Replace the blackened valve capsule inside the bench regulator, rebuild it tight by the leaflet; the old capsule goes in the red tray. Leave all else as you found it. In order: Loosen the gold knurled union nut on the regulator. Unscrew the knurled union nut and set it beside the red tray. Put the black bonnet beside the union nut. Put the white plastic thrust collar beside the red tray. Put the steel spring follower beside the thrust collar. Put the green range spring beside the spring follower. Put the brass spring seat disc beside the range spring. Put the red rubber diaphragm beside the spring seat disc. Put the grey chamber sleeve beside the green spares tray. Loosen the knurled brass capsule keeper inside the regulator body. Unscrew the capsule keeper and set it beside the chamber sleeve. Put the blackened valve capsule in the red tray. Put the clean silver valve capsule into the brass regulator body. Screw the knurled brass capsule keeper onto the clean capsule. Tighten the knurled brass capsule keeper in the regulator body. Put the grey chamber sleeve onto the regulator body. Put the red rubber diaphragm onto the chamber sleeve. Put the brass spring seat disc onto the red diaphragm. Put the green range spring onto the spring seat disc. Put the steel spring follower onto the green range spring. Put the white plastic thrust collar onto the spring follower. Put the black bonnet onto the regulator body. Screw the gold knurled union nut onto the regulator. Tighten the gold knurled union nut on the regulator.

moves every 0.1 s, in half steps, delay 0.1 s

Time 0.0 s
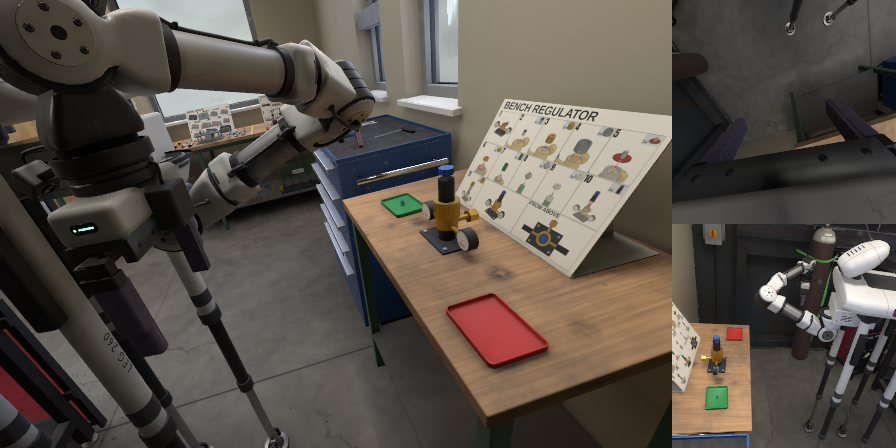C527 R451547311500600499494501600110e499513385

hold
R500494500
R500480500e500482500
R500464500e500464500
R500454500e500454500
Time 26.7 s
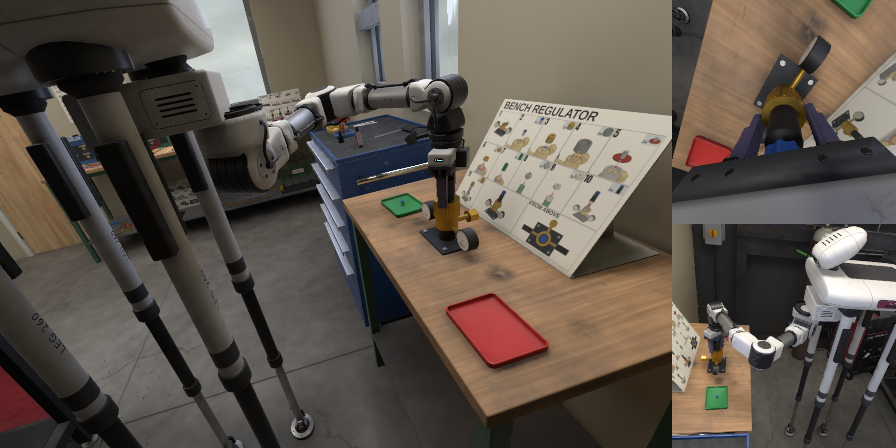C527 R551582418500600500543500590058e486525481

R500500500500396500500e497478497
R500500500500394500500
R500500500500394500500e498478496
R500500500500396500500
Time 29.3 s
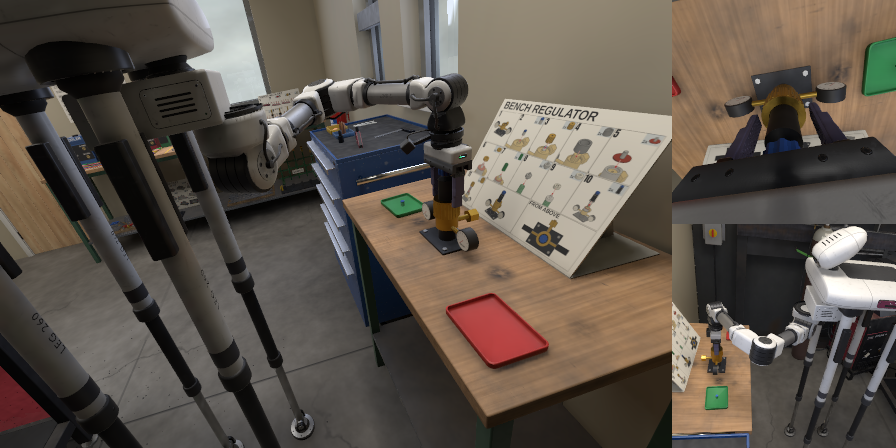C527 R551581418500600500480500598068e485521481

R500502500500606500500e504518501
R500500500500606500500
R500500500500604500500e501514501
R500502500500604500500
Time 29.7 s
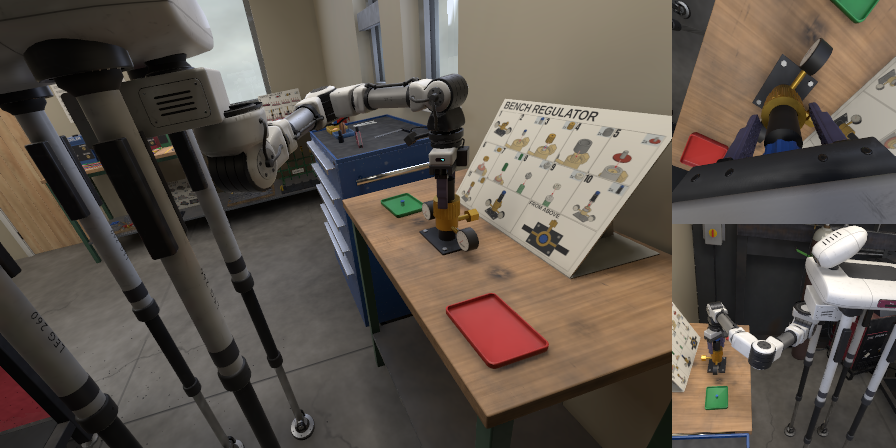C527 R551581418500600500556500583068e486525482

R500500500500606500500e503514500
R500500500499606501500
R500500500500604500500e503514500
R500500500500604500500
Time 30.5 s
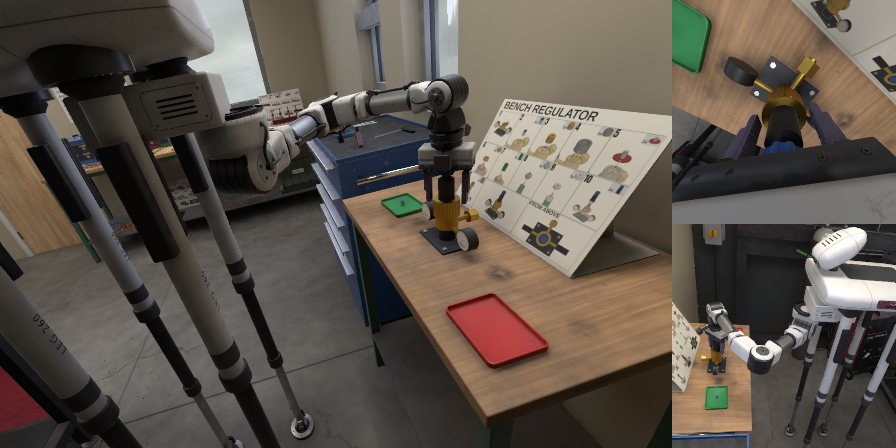C527 R551582418499600500582500442068e487531482

R500502500499604499500e499510501
R500502500500604500500
R500500500500606500500
R500500500500606500500e500506500
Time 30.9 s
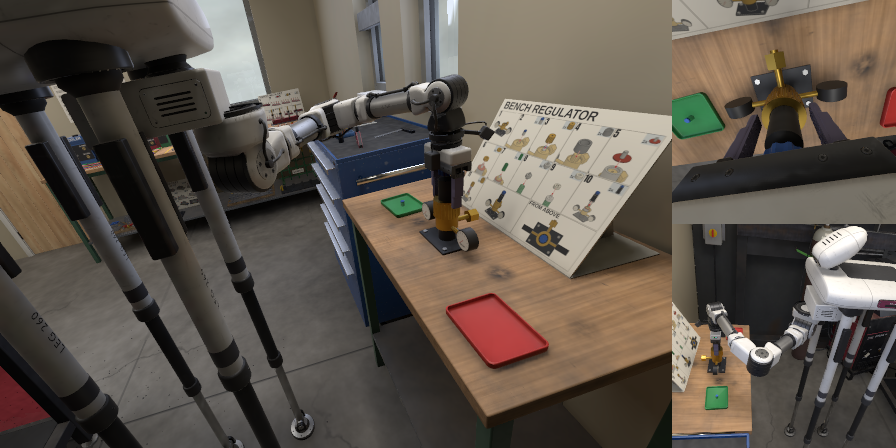C527 R551582418500600500517500401068e487534482

R500500500500604500500
R500500500500598500500e503510500
R500500500500562500500
hold
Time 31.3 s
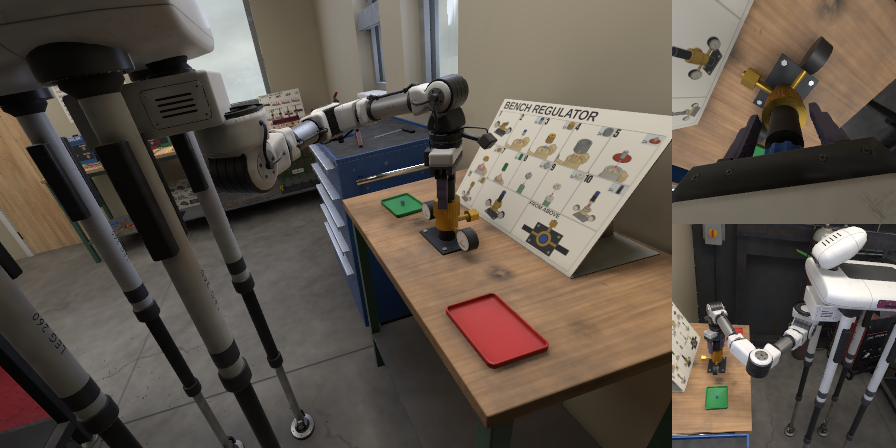C527 R551582418500600500451500413068e487536482

hold
R501498501500500500460
R500498500500500500460
R500500500500500500460
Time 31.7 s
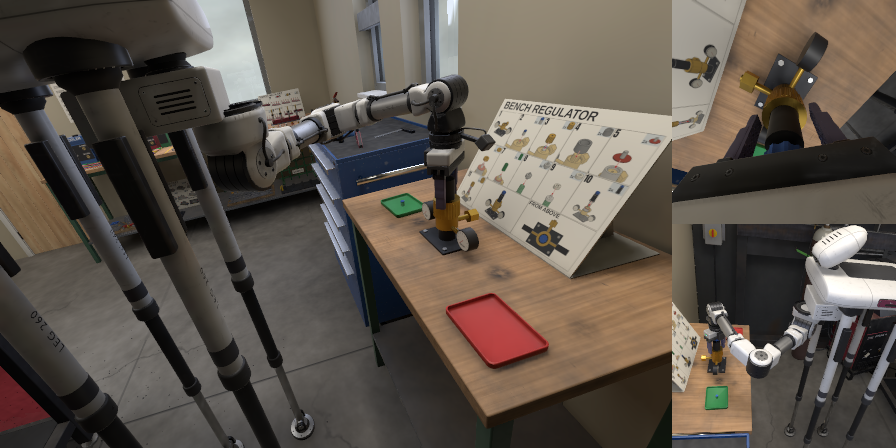C527 R551582418500600500443500418068e487536482

hold
hold
R500500500500500500460
R500500500500492500490
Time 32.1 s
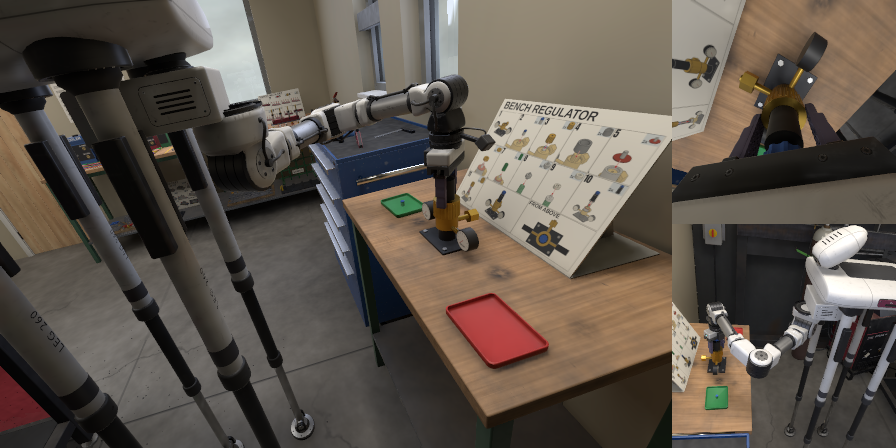C527 R551582418500600500443500418058e487536482

R500500500500456500490
R500500500500416500490
R500500500500398500500e497482500
R500500500500394500500
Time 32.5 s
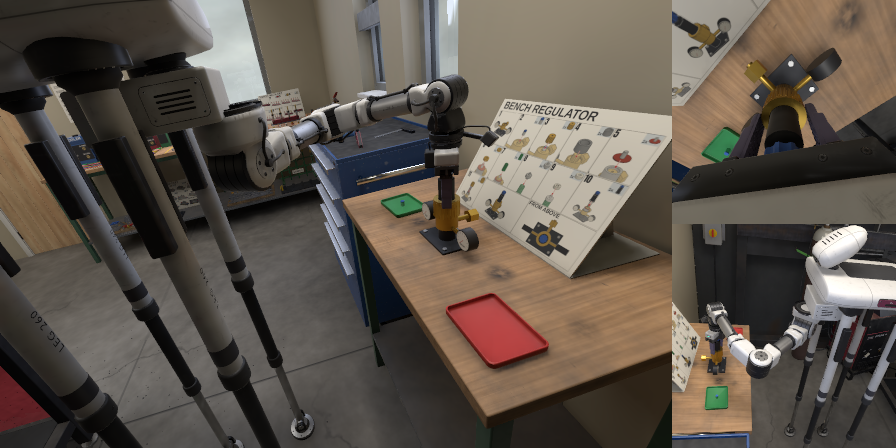C527 R551582418500600500482500402058e487537482

R500500500500394500500
R500500500500396500500e496488502
R500500500500396500500
R500500500500394500500
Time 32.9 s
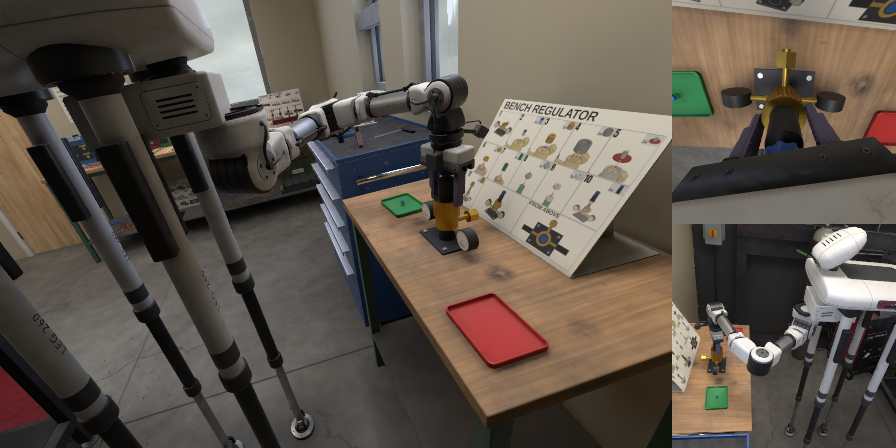C527 R551582418500600499549500413058e487533482

R500500500501394501500e501484499
R500500500501394501500
R500500500501394501500e501484499
R500500500501396501500
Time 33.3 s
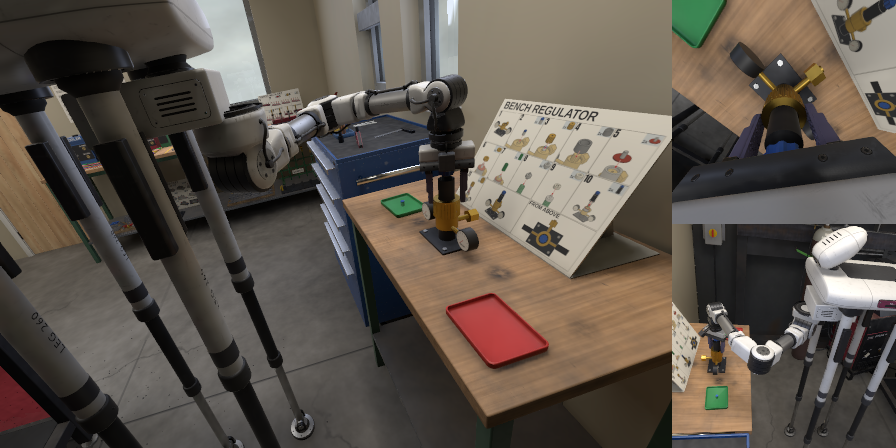C527 R551582418500600499599500484058e486531482

R500500500501396501500e499478499
R500500500501394501500
R500498500501394501500
R500498500501396501500e499480499
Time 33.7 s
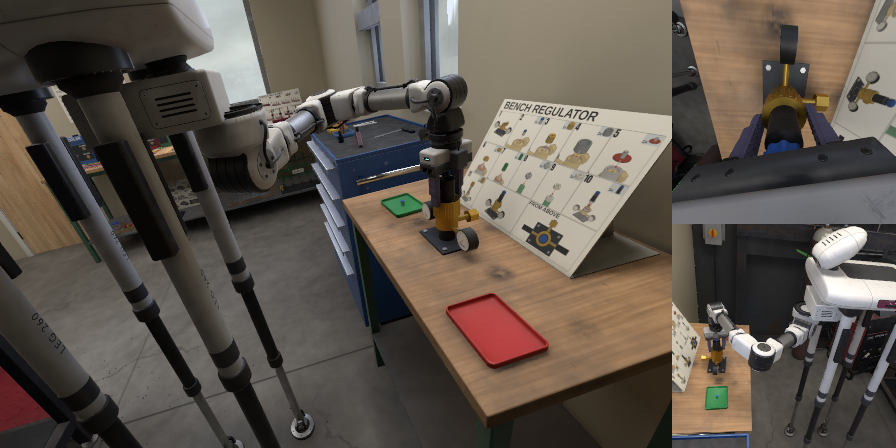C527 R551582418500600500581500559058e486527482

R500496500500396500500
R500496500500394500500
R500494500500394500500e497474497
R500494500500402500500
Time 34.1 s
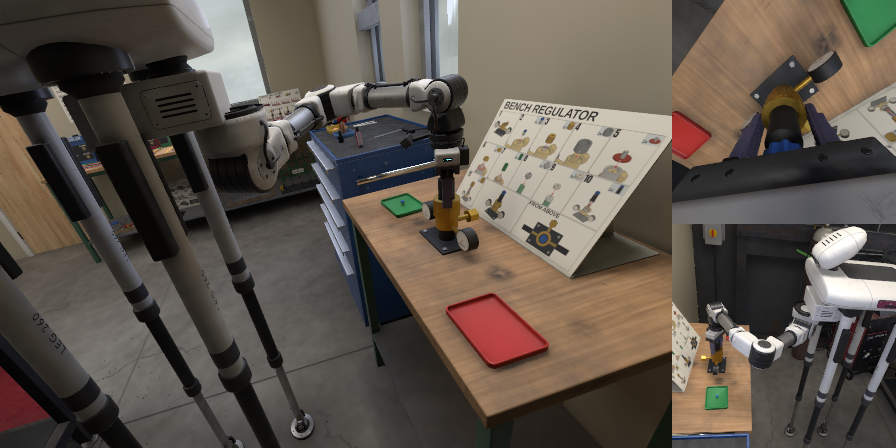C527 R551582418500600500515500599058e485524481

R500496500500438500500
hold
hold
hold
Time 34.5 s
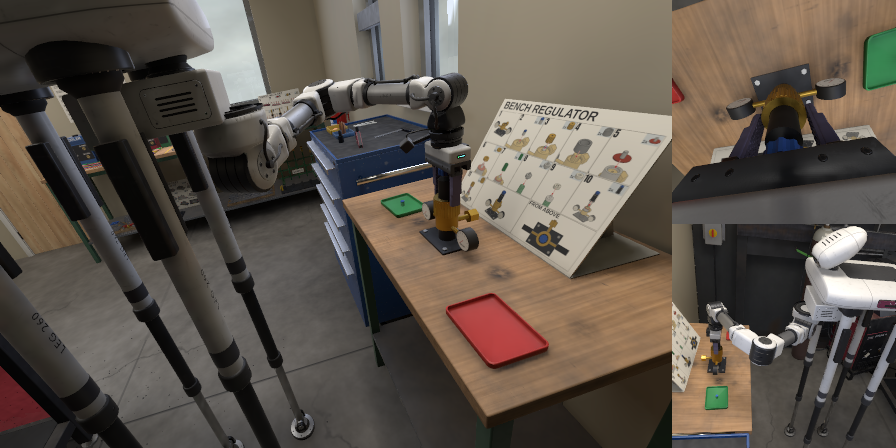C527 R551581418500600500477500597058e485521481

R500478500
R500456500
R500434500
R500424500e497462492
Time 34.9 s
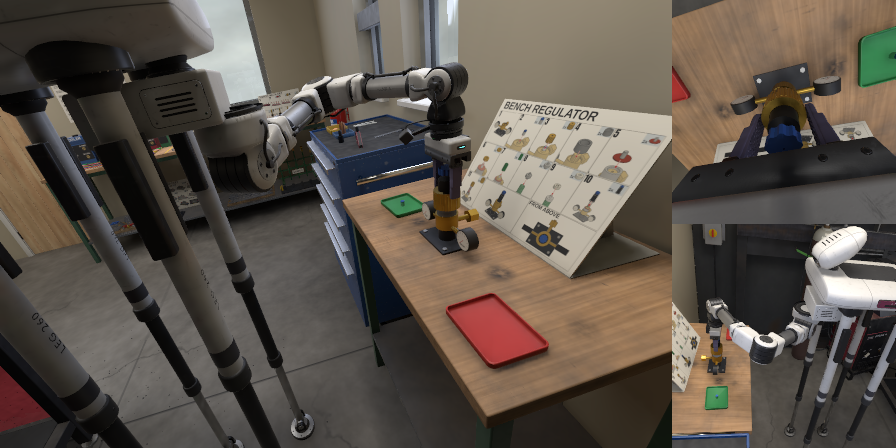C527 R551575418500600500478500597058e485519481

R500418500e495456490
R500418500e497460489
R500418500e497462489
R501424496e502464486
